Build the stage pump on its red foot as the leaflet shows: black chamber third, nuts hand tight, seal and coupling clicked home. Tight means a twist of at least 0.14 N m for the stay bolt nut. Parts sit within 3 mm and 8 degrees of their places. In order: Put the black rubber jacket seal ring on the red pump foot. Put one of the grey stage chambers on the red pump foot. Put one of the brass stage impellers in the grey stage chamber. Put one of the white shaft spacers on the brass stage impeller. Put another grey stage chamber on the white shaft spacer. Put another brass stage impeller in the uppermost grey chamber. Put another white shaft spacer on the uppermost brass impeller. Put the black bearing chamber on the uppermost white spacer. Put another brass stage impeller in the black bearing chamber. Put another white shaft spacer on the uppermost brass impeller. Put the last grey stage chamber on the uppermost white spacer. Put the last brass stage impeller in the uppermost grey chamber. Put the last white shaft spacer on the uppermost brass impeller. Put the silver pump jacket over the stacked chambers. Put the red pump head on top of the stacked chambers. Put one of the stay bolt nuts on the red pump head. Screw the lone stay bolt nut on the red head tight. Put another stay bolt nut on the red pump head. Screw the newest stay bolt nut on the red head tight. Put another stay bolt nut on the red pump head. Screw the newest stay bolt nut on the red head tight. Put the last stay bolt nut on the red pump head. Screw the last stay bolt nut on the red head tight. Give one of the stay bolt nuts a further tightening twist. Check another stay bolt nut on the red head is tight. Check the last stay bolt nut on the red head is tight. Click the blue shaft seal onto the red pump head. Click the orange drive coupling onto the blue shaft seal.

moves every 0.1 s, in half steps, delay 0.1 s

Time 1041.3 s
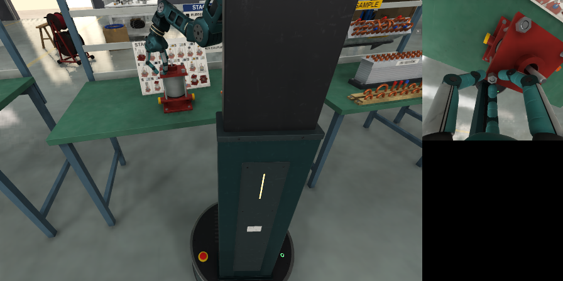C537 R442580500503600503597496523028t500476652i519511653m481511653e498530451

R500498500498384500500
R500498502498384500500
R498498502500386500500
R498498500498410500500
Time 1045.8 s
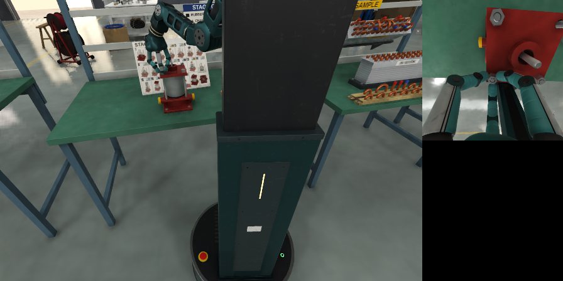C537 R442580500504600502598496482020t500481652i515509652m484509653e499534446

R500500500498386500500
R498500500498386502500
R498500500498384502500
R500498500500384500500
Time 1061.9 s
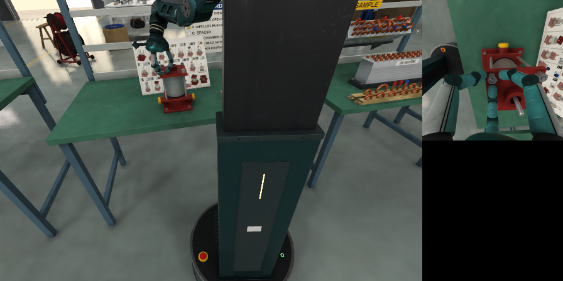C537 R442581500499600504536497593027t500478652i519511652m482511652e489515463

hold
Rt500505500i496498500m503498500
Rt500505500i496498500m503498500
Rt500505500i496498500m503498500
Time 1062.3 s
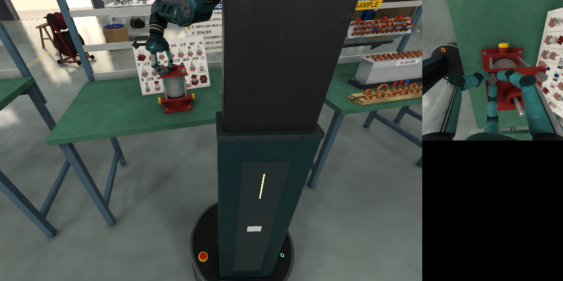C537 R442581500499600504536497593018t500483652i516509652m485509652e489515463

Rt500499500i496498500m504498500
Rt500502499i499499499m501499499
Rt500509495i490494494m509495494
Rt500517491i482490488m518490488
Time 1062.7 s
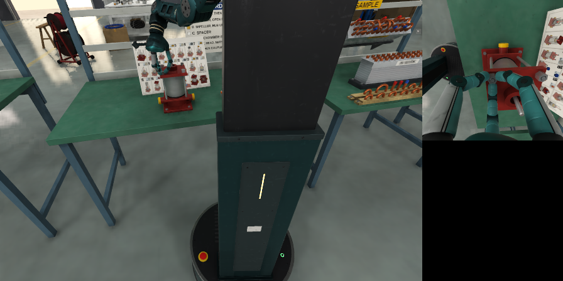C537 R442581500499600504536497593014t500485653i513508653m486508652e489515463

R500500500500504500500t500521489i477487484m523487485
R500498502500526500500t500519490i478487485m522487486
R500498502500552500500
R500498502500576500500
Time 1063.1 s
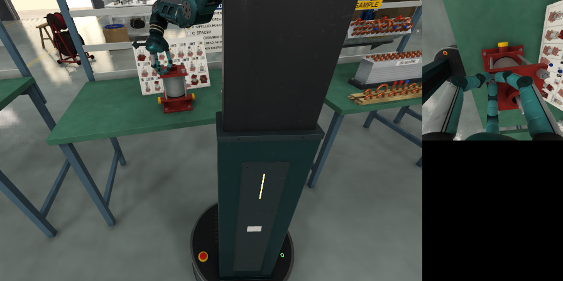C537 R442581500500600503547497588011t500486652i512507651m488507651e490517462

R500498502500584500500
R500498502502558500500
hold
hold
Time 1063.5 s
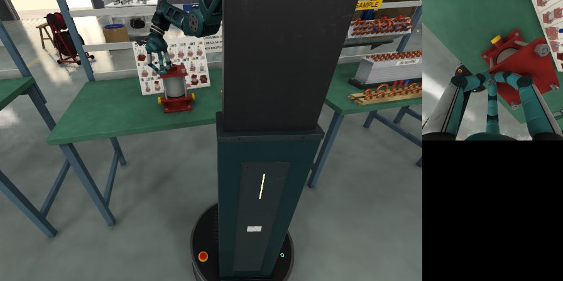C537 R442581500502600503581496558011t500486652i512507651m488507651e495525456

R500498500500500502500
hold
hold
hold
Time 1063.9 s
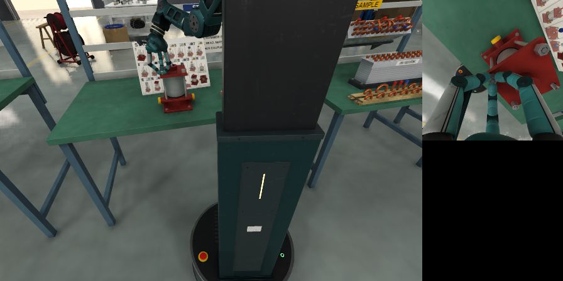C537 R442581500501600503581497558011t500486652i512507651m487507652e495526456

hold
hold
R502496500
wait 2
R500496500500500500500t500515493i484490490m517490490
R500496500500496500500t500505498i494496497m506496497
R500498500500494500500t500499500i501500500m499500500
R500498500500492500500
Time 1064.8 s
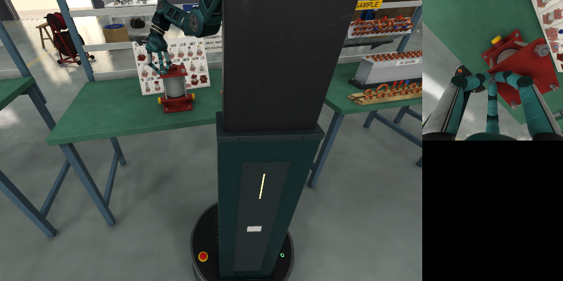C537 R442581500501600503580497560013t500485653i512507652m487508652e495525456

R500498500500480500500t500499499i501501499m499501499
R500500500500468500500t500498499i502501499m499501499
R500500500500476500500t500494500i504503500m496502500
Rm495503500
